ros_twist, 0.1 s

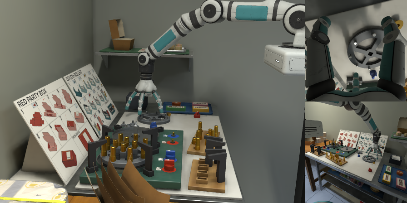R 686 -293 61, 0 0 -100, -42 91 0, 158, tips 0 -95 144, 90 -29 144, 56 77 144, -56 77 144, -90 -29 144. Base. Camera 497 1464 525, 9 -97 -24, -100 -9 2

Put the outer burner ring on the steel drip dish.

twist: {linear: {x: -0.073, y: 0.052, z: 0.037}, angular: {x: 0.00, y: 0.01, z: -0.35}}
gripper: {position: 0.158}
thumb: {thumb_x: 0.000, thumb_y: 0.000, thumb_z: 0.000}
index: {index_x: 0.000, index_y: 0.000, index_z: 0.000}
middle: {middle_x: 0.000, middle_y: 0.000, middle_z: 0.000}
ring: {ring_x: 0.000, ring_y: 0.000, ring_z: 0.000}
little: {little_x: 0.000, little_y: 0.000, little_z: 0.000}
cmd_vel: {linear: {x: 0.000, y: 0.000}, angular: {z: 0.00}}
